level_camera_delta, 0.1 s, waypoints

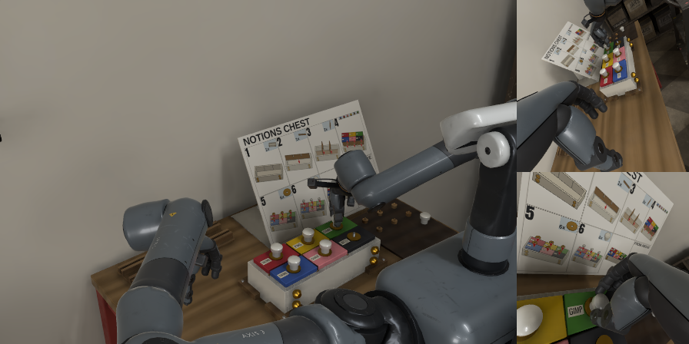R 191 818 1197, -1 100 0, 6 0 100, 21, tips 16 27 123, 25 65 125, 6 64 125, -13 42 57. L -112 727 844, 0 100 1, -44 0 -90, 66, tips 17 -6 124, 27 -88 125, 6 -88 125, -13 -40 67. Base. Camera 936, 0 50 87, 100 0 0

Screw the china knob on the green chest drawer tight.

R499501500500528499485t501507498i500496499m500497499r500499501 L500500501500500500501t500500500i501499500r500500500 B500500500
